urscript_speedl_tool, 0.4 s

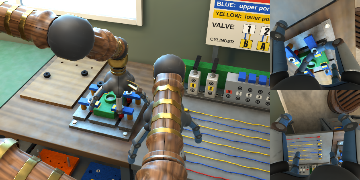R 72 730 658, 0 100 0, -34 0 94, 195, tips 0 -110 179, 109 0 179, 0 109 179, -109 0 179. L -86 864 1011, -2 100 1, 1 1 -100, 21, tips 0 20 162, 121 0 174, 0 -20 163, -121 0 174. Base. Camera 952, -2 61 79, 100 3 0

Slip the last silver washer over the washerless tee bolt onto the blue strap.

speedl(in_tool([0.000, 0.000, 0.000, 0.00, 0.00, 0.00]), a=5) # right
rq_move(0) # right
set_thumb([0.000, 0.000, 0.000]) # right
set_index([0.000, 0.000, 0.000]) # right
set_middle([0.000, 0.000, 0.000]) # right
set_ring([0.000, 0.000, 0.000]) # right
speedl(in_tool([0.000, 0.000, 0.004, 0.00, 0.00, 0.00]), a=5) # left
rq_move(225) # left
set_thumb([0.000, 0.010, 0.004]) # left
set_index([0.000, 0.000, 0.000]) # left
set_middle([0.000, -0.015, 0.007]) # left
set_ring([0.000, 0.000, 0.000]) # left
set_base([0.000, 0.000, 0.000])
